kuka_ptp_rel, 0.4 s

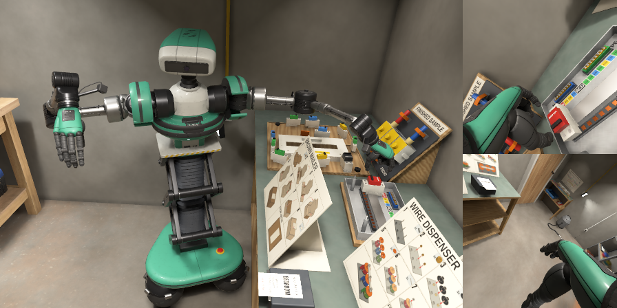R joints 39 86 7 112 87 -93 21, 431 -407 309, 0 0 -100, 100 0 0, 96, tips 15 -12 123, 21 106 124, 4 106 125, -13 107 122, -28 104 102. L joints 96 71 -82 68 49 -85 53, 520 645 141, -20 13 -97, -49 -87 -1, 38, tips 15 -10 125, 15 -83 126, 7 -43 74, -10 -40 66, -22 -39 59. Torso joints 233. Base. Camera 1424 -246 826, -83 27 -49, 29 96 3

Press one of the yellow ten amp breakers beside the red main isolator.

R: PTP_REL {A1 0.37, A2 0.86, A3 -1.07, A4 -0.24, A5 0.57, A6 0.91, A7 -0.03}
L: PTP_REL {A1 -0.04, A2 13.04, A3 5.52, A4 6.84, A5 17.40, A6 14.94, A7 -34.67}
L: GRIP(38.1)
